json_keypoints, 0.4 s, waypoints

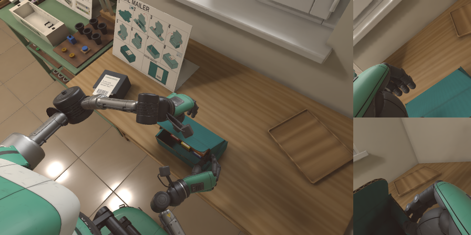R 509 -103 105, 82 34 -45, 45 -88 16, 0, tips 15 37 124, 24 53 126, 6 49 125, -10 43 56, -22 42 51. L 525 10 216, 0 1 -100, -100 -3 0, 52, tips 15 -13 125, 21 -80 126, 4 -80 125, -12 -81 122, -27 -83 109. Base. Camera 267 -259 870, 33 39 -86, 65 -75 -9
{"right": {"points": [409.6, -144.2, 159.6, 504.1, -94.6, 103.7, 513.1, -112.2, 107.0], "thumb": [14.7, 36.7, 124.4], "index": [23.7, 53.5, 125.9], "middle": [5.8, 49.2, 124.9], "ring": [-9.9, 42.9, 55.5], "little": [-21.7, 41.7, 51.1]}, "left": {"points": [524.8, 8.6, 335.8, 489.1, 8.6, 215.8, 560.9, 10.6, 215.9], "thumb": [15.2, -13.2, 124.5], "index": [20.5, -79.9, 125.7], "middle": [3.7, -80.0, 125.3], "ring": [-12.1, -81.1, 121.5], "little": [-27.1, -82.6, 109.2]}, "base": [0.0, 0.0, 0.000]}

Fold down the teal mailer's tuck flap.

{"right": {"points": [411.2, -144.0, 158.0, 504.8, -94.1, 101.0, 514.0, -111.5, 104.3], "thumb": [10.2, 55.6, 117.0], "index": [21.2, 42.3, 121.7], "middle": [5.6, 46.9, 123.7], "ring": [-10.1, 42.6, 55.7], "little": [-21.9, 41.6, 51.5]}, "left": {"points": [518.1, 8.4, 329.3, 482.6, 7.4, 209.1, 554.9, 9.7, 209.5], "thumb": [15.2, -12.7, 124.5], "index": [20.6, -80.5, 125.4], "middle": [3.7, -80.3, 125.1], "little": [-27.6, -82.0, 109.2]}, "base": [0.1, -0.1, 0.000]}
